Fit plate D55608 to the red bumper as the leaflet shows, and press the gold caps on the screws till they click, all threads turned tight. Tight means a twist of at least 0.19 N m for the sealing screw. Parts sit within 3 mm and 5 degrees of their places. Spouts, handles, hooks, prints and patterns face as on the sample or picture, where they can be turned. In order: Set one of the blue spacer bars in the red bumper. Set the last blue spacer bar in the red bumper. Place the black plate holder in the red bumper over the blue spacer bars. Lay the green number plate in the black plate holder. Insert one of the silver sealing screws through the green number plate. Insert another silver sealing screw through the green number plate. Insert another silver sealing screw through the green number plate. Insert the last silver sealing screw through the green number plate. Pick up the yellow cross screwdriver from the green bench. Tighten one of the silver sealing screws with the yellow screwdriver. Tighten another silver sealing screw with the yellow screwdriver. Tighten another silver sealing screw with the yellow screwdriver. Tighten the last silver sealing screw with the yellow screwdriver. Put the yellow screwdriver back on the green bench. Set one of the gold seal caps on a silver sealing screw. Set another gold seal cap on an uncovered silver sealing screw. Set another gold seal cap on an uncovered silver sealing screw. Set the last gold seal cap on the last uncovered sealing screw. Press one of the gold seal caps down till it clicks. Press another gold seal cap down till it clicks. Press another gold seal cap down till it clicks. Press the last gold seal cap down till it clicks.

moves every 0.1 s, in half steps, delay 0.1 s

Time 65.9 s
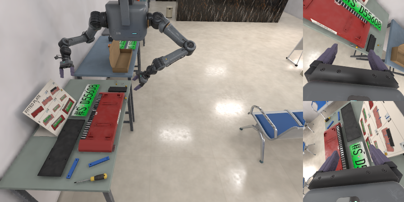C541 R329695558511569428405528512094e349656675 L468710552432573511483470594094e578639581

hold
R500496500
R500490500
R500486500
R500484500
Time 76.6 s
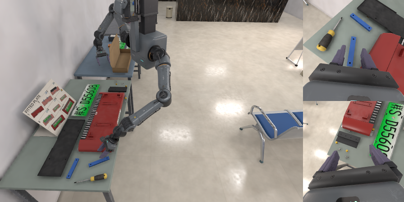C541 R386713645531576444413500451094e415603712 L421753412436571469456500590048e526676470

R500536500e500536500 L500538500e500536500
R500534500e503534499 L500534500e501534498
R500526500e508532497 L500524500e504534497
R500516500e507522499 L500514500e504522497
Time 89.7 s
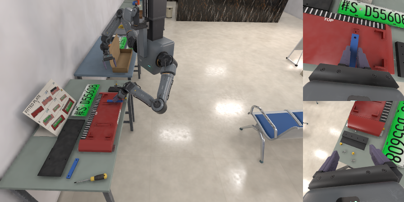C541 R401722644531577444413500451094e431613711 L422747544429571501501501600023e520703479

L499502502
hold
hold
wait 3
L492502498504500500500
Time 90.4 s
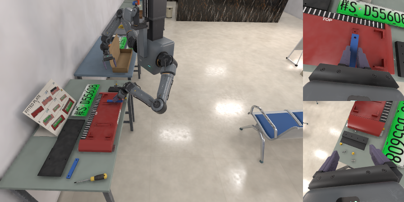C541 R401722643531577444413500451094e431613711 L421747545429571501502501600023e519704480

L480504499510500498500
L467508499515500496500
L457512501518500496500
L457514501518500496500
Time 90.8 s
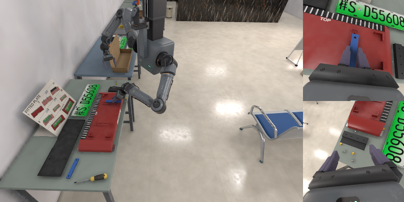C541 R401722643531577444413500451094e431613711 L417748544430571506502494600023e518704480

L464514500517500497500
L478512500512500499500
L491508500
L497504501502500501500
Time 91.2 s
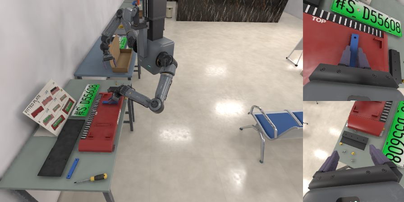C541 R401722643531577444413500451094e431613711 L409751544432572514502482598023e515705482

hold
hold
hold
L501504498
L499508497
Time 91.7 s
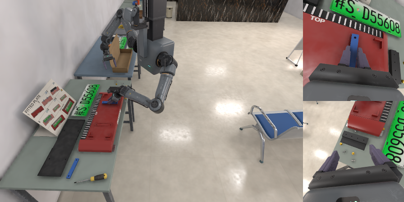C541 R401722643531577444413500451094e431613711 L409752545432571515502481598023e515705482

L497508496
L495504497
L495502497501500503500
L499502497499500506500
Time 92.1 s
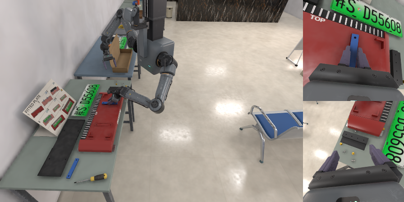C541 R401722643531577444413500451094e431613711 L409753544432571515502481598023e515705482

L501502498488500505500
L500504500479500503500
L500504500475500501500
L502504501477500502500
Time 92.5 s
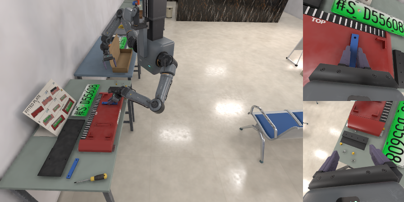C541 R401722644531577444413500451094e431613711 L408754544429570510502489599023e515706483

L500502500486500502500
hold
hold
hold
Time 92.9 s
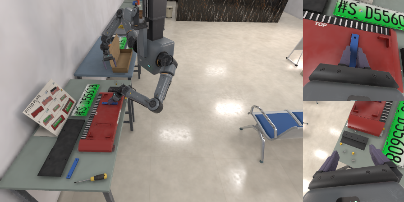C541 R401722643531577444413500451094e431613711 L409754545429570502502500600023e513706484

L501500498498500499519
hold
hold
hold
L500500500
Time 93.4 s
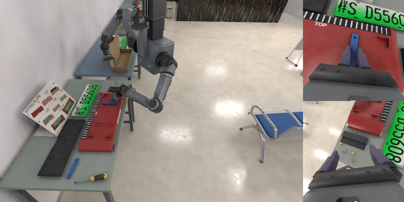C541 R401722644531577444413500451094e431613711 L409754544429570501502501600026e512706484

hold
hold
hold
R500490500 L500494500
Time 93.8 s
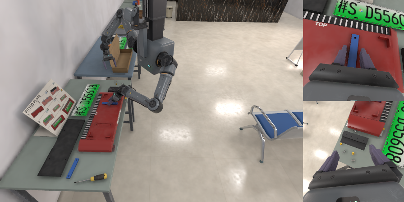C541 R401722643531577444413500451094e431613711 L409754544429570501502501600042e512706484

R500476500 L502486501
R500458500 L504470500
R500442500 L504458500
R500424500 L502450501
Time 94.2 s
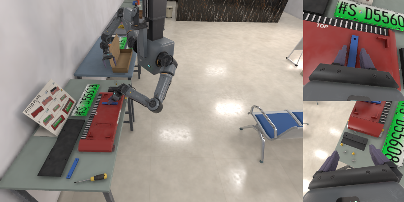C541 R401717643531577444413500451094e434610711 L409751544429570501502501600042e512706484

R500412500 L502450501
R500408500e559482503 L500460500
R500410500e556510522 L501472498
R500420500e541528530 L500486500
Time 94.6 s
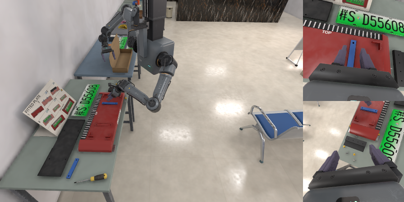C541 R401699643531577444413500452094e447604710 L410741544429570501502501600042e509705484

R500434500e525530526
R501454498e513522518
R501470498e506514510
R500486500e500506504
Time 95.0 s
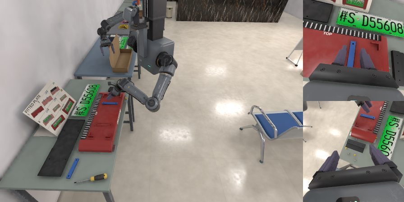C541 R401684644531577444412500452094e454609715 L410739544429570501502501600042e508704484

hold
hold
hold
hold
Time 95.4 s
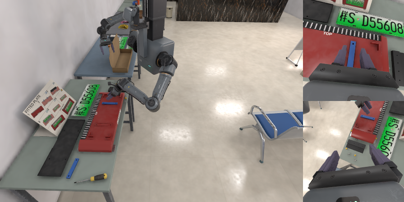C541 R401682644531577444413500451094e454610716 L410739544429570501502501600042e508704484

B501500494
B502499484
B503499473
B504498463
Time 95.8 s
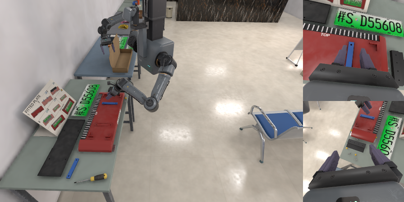C541 R402682647529577443411500454094e456610717 L407739547429570503506501600042e505704484

B506498453
B507498444
B507498436
B508497431
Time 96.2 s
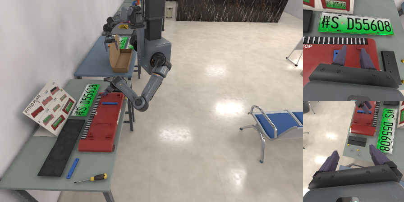C541 R407682662520576439405500468094e470610723 L397739563430570514521501598042e487704485

R500500500 B509497427
B509497424
B509496422
B509496423
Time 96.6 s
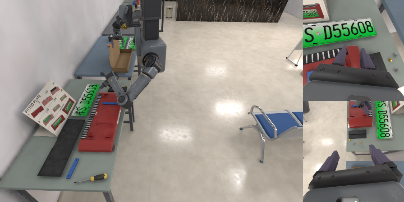C541 R420682682506576436400500491094e494610727 L387739588435570530542501591042e457704492

B508497425
B508497429
B508497435
B507498442
